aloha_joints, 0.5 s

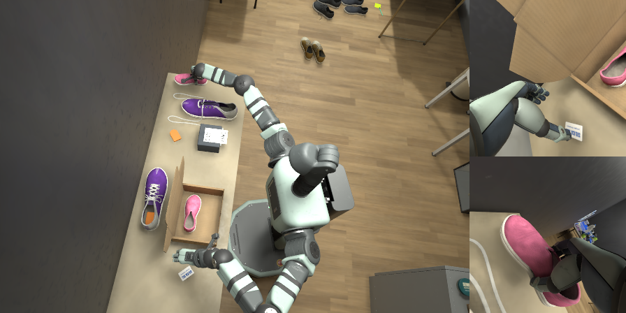R joints 122 70 24 50 53 3 -22, 376 -758 978, 0 1 -100, 9 -100 -1, 43, tips 12 11 104, 17 69 106, 3 64 105, -10 61 102. L joints 130 42 54 125 52 14 -27, 481 153 1066, 0 1 -100, -97 26 0, 72, tips 13 3 104, 17 -82 105, 3 -82 105, -11 -82 102. Torso joints 804. Base. Camera 431 290 2364, -14 -38 -91, -99 14 9
[2.276, 0.741, 0.948, 2.181, 0.902, 0.238, -0.471, 0.90, 0.013, 0.003, 0.104, 0.017, -0.082, 0.105, 0.003, -0.082, 0.105, -0.011, -0.082, 0.102, 2.131, 1.223, 0.415, 0.864, 0.928, 0.056, -0.385, 0.53, 0.012, 0.011, 0.104, 0.017, 0.069, 0.106, 0.003, 0.064, 0.105, -0.010, 0.061, 0.102, 0.804, 0.000, 0.000, 0.000]

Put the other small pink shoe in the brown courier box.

[2.275, 0.740, 0.948, 2.180, 0.902, 0.237, -0.471, 0.90, 0.013, 0.003, 0.104, 0.017, -0.083, 0.105, 0.003, -0.082, 0.105, -0.011, -0.082, 0.102, 2.397, 1.173, 0.421, 0.780, 1.161, 0.075, -0.572, 0.34, 0.014, 0.031, 0.101, 0.017, 0.057, 0.104, 0.003, 0.056, 0.103, -0.010, 0.061, 0.102, 0.804, 0.000, 0.000, 0.000]
